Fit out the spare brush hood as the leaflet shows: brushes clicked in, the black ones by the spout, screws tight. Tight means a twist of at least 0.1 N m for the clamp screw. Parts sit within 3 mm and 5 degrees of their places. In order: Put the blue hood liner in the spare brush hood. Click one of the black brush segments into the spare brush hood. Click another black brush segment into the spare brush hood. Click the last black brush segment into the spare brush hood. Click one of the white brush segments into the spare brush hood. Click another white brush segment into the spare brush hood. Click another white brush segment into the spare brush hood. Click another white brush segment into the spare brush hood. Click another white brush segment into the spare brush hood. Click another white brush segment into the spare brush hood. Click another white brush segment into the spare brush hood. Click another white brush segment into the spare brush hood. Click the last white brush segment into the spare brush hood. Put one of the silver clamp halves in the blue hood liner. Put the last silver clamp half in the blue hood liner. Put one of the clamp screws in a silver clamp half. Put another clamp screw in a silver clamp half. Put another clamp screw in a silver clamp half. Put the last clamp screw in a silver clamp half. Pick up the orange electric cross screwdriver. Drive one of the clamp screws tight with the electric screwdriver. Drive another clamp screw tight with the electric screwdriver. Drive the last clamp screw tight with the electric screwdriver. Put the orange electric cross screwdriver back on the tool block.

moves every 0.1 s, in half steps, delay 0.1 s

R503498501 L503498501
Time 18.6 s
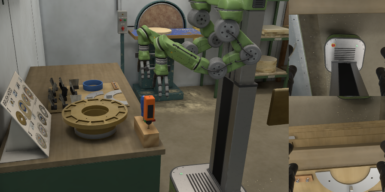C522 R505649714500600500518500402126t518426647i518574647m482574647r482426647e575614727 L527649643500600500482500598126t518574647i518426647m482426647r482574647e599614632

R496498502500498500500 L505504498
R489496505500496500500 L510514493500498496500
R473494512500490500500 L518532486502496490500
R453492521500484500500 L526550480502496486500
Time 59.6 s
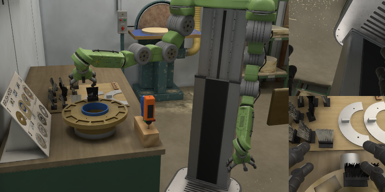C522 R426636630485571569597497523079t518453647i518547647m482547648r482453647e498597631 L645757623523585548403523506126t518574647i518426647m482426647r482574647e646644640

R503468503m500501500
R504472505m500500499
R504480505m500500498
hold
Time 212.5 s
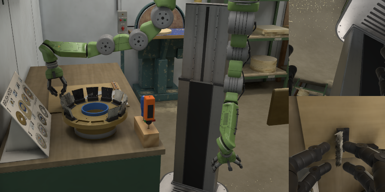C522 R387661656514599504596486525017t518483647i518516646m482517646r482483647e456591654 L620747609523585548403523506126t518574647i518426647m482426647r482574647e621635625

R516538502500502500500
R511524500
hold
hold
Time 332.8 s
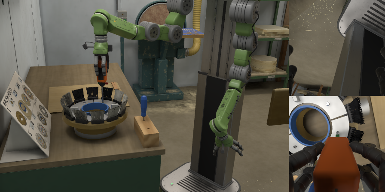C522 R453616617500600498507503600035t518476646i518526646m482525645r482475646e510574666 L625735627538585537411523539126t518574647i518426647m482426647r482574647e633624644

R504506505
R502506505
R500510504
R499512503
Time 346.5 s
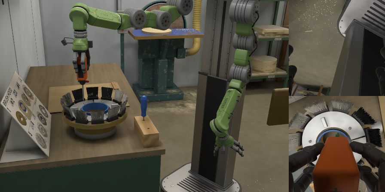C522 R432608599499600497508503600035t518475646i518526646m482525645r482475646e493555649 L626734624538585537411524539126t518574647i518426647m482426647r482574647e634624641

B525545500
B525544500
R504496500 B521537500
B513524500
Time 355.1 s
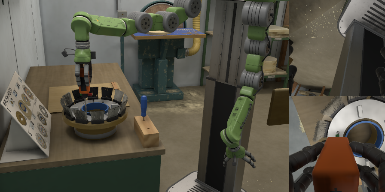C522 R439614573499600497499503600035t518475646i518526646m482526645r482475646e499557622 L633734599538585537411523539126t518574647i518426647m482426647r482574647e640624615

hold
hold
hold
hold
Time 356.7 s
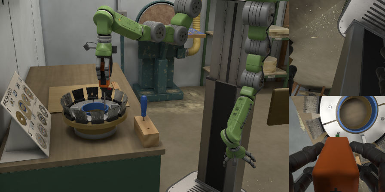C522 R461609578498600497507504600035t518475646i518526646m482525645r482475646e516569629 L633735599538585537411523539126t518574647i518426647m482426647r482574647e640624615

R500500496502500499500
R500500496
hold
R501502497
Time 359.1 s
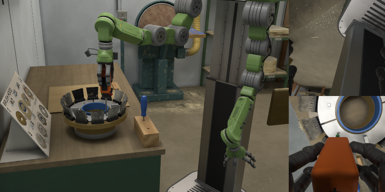C522 R462616577498600497508503600035t518475646i518526646m482525645r482475645e516574629 L633735599538585537411523539126t518574647i518426647m482426647r482574647e640624614

hold
hold
hold
R499522498
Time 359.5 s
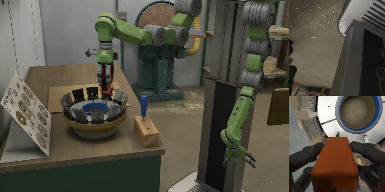C522 R462616577498600497508503600035t518475646i518526646m482525645r482475645e516574629 L633735599538585537411523539126t518574647i518426647m482426647r482574647e640624614

hold
R501522497
R501522497
hold
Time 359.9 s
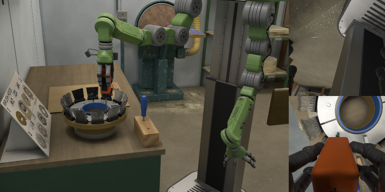C522 R462616577498600497508503600035t518475646i518526646m482525645r482475645e516574629 L633735599538585537411523539126t518574647i518426647m482426647r482574647e640624614

hold
Rt500533485m500457478
R499522498
hold
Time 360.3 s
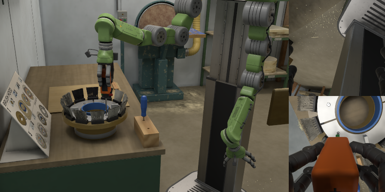C522 R462616577498600497508503600035t518475646i518526646m482525645r482475646e516574629 L633735599538585537411523539126t518574647i518426647m482426647r482574647e640624614

hold
hold
hold
hold
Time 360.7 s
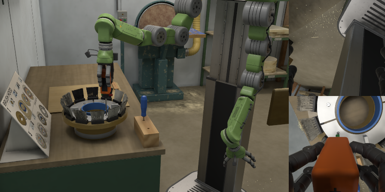C522 R462616578498600497508503600035t518475646i518526646m482525645r482475645e516574629 L633735599538585537411523539126t518574647i518426647m482426647r482574647e640624614

R501520497
hold
R501520497
hold
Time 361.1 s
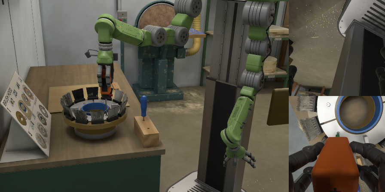C522 R462617578498600497508503600035t518475646i518526646m482525645r482475645e516574629 L633735599538585537411523539126t518574647i518426647m482426647r482574647e640624614

hold
hold
Rt500534484i500456477
hold
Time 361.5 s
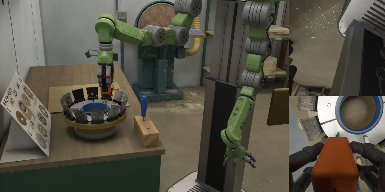C522 R462617577498600497507503600035t518475646i518525645m482526645r482476645e516574629 L633735599538585537411523539126t518574647i518426647m482426647r482574647e640624614

R499522498
hold
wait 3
R499514498
R499506498
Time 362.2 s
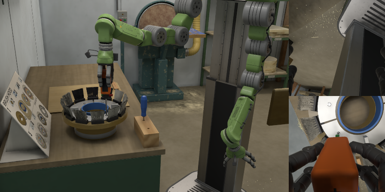C522 R462617577498600497506503600035t518475646i518525645m482526645r482476645e516574629 L633735599538585537411523539126t518574647i518426647m482426647r482574647e640624614

R499502498501500497500
R499498498502496499500
R501496497500494500500
R501492497500494500500
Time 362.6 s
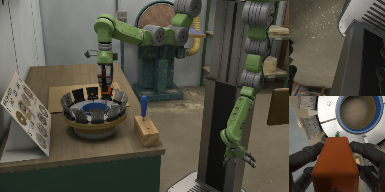C522 R462617578499600498503502600035t518475646i518526646m482526645r482475645e516573629 L632735599538585537411523539126t518574647i518426647m482426647r482574647e640624615

R501484497
R500478496
hold
R500498496
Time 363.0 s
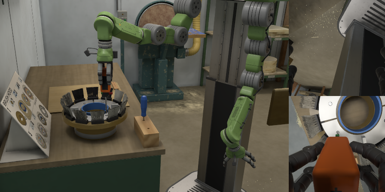C522 R462614578499600497500503600035t518475646i518526646m482525645r482475646e516572629 L633734599538585537411523539126t518574647i518426647m482426647r482574647e640624615

hold
hold
hold
hold
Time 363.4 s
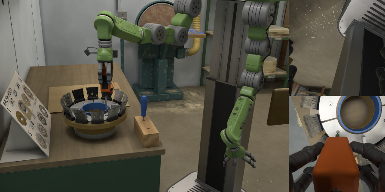C522 R462614578499600498501502600035t518475646i518526646m482525645r482475646e516571629 L632734599538585537411523539126t518574647i518426647m482426647r482574647e640624615

R499502494
R499504492
hold
hold
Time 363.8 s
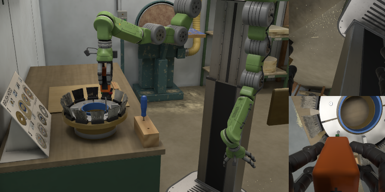C522 R462614577499600498501502600035t518475646i518526646m482525645r482475646e516571629 L633735599538585537411523539126t518574647i518426647m482426647r482574647e640624615

hold
R500492496
R502482495
R510468493500498500500
R524456494500496500500
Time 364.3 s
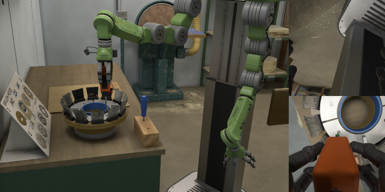C522 R462612577499600498501502600035t518475646i518526646m482525645r482475646e516570629 L633735599538585537411523539126t518574647i518426647m482426647r482574647e640624615

R543448489500494500500
R563452485500492500500
R582474478502488499500
R595498473502486499500
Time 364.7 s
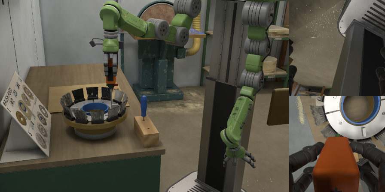C522 R470602575499600497496503600035t519475646i518526646m482525645r482475646e521565629 L632735599538585537411523539126t518574647i518426647m482426647r482574647e640624615

R598528469502486499500e556522512
R597552467502486499500e555534515
R593568472501488497500
R586572477499490498500
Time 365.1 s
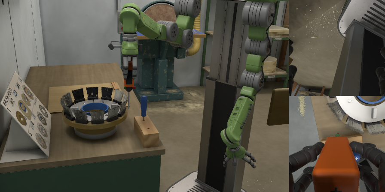C522 R491607570499600497486503599035t519475646i518526646m482525645r482475646e533569630 L633735599538585537411523539126t518574647i518426647m482426647r482574647e640624615

R571566482500490500500
R557554485500492500500
R540536491499494498500
R524524494
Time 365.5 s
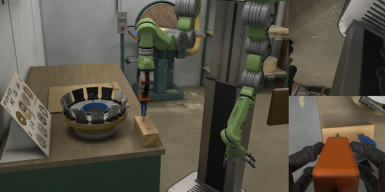C522 R507620567499600497479503598035t519475646i518526646m482525645r482475646e541580632 L633735599538585537411523539126t518574647i518426647m482426647r482574647e640624615

R511512495
hold
hold
R501506497502500499500
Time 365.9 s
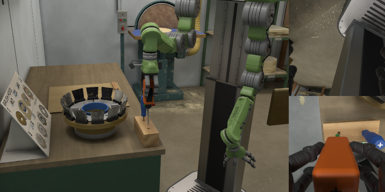C522 R510623566500600496478503598035t519475646i518526646m482525645r482475646e542583633 L633735599538585537411523539126t518574647i518426647m482426647r482574647e640624615

R504512498
R504520498503500501500
R503526497
R501536497
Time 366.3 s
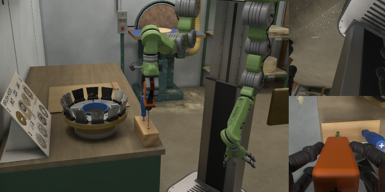C522 R510626567499600498478502598035t519475646i518526646m482525645r482475646e543584633 L633735599538585537411523539126t518574647i518426647m482426647r482574647e640624615

R499542498
R499548498
R500550496
R500546496
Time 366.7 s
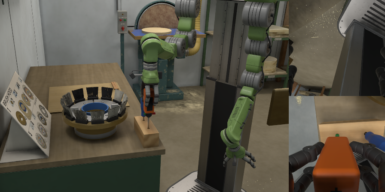C522 R510636567499600498478502598035t519475646i518526646m482525645r482475646e543589634 L633735599538585537411523539126t518574647i518426647m482426647r482574647e640624615

R500538496
R500524496
R499514498
hold
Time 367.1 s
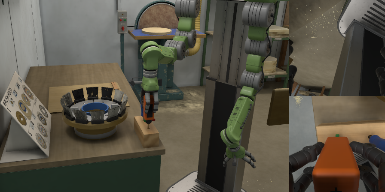C522 R511643566499600498478502598035t519475646i518526646m482525645r482475646e543593635 L633735599538585537411523539126t518574647i518426647m482426647r482574647e640624615

hold
R500500496
hold
R500502496t500526490i500464485m500465485r500534486
Rt500509498i500487497m500487497r500512497
Rt500499500i500500501m500500501r500500501
Rt500499500i500501500m500501500r500499500
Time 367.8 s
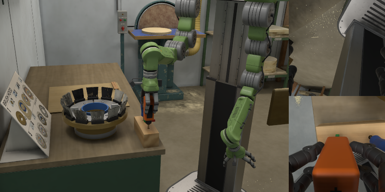C522 R511643567499600498478502598036t519475646i518527646m482526645r482475646e544593635 L633735599538585537411523539126t518574647i518426647m482426647r482574647e640624615

Rt500499500i500501500m500501500r500499500
Rt500499499i500501499m500502499r500499499
Rt500494500i500505500m500505500r500495500
Rt500487499i500512499m500513500r500488499
Rt500486500i500514500m500515501r500485500
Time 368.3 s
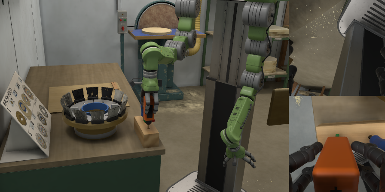C522 R511643567499600498478502598043t519471646i518530646m482529646r482471646e543593635 L633735599538585537411523539126t518574647i518426647m482426647r482574647e640624615

Ri500510500m500510500r500489500
Rm500505500
hold
hold
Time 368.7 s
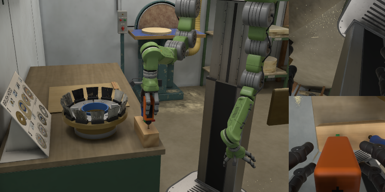C522 R511643567499600498478502598069t519457646i518542646m482543646r482458646e544593635 L633735599538585537411523539126t518574647i518426647m482426647r482574647e640624615

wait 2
R498498496
R499490498
R501466497
R501444497
R500424496
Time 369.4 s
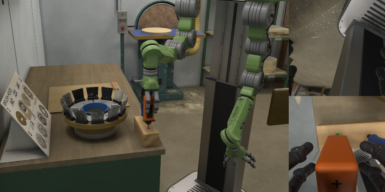C522 R511640567499600498478502598069t519457646i518542646m482543646r482458646e543592635 L633735599538585537411523539126t518574647i518426647m482426647r482574647e640624615

R497416499
R487422510
R473436523
R458452538
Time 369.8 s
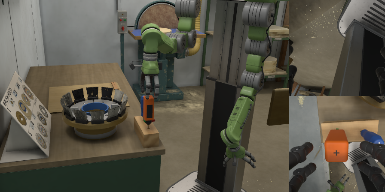C522 R510623568499600497478503598069t519457646i518543646m482543646r482458646e543582634 L633735599538585537411523539126t518574647i518426647m482426647r482574647e640624615

R447464548
R455480542
R469488529e490492517
R485494511e495496509
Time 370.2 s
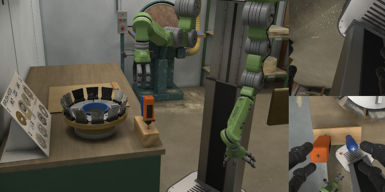C522 R500614577499600497478503598069t519457646i518543646m482543646r482458646e540577639 L633735599538585537411523539126t518574647i518426647m482426647r482574647e640624615

R496500500e498498505
Re500498504
hold
hold
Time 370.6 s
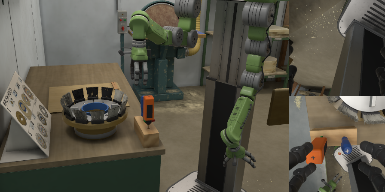C522 R498613579499600498478502598069t519457646i518543646m482543646r482458646e539576640 L633735599538585537411523539126t518574647i518426647m482426647r482574647e640624615

hold
hold
hold
hold
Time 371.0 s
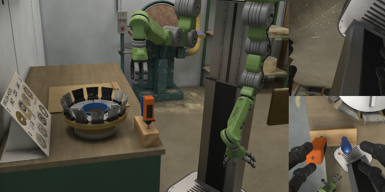C522 R498613580499600498478502598069t519457646i518543646m482543646r482458646e539576640 L633735599538585537411523539126t518574647i518426647m482426647r482574647e640624615

hold
hold
hold
hold
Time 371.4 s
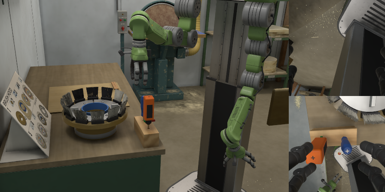C522 R498613580499600498478502598069t519457646i518543646m482543646r482458646e539576640 L633735599538585537411523539126t518574647i518426647m482426647r482574647e640624615

done
